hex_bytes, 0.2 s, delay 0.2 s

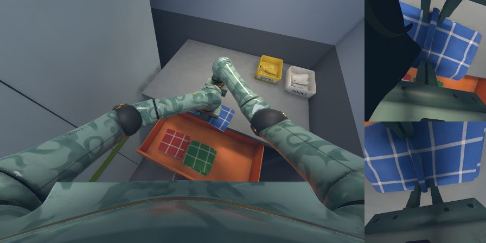R 173 539 452, 1 100 -1, -89 2 46, 24. L 127 535 346, 13 96 26, 90 0 -44, 3. Base. Head 0 60. Camera 1357, 0 87 50, 100 0 0

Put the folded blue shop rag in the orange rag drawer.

8027FE824800800800C80800800800800800800FFF800800800800800
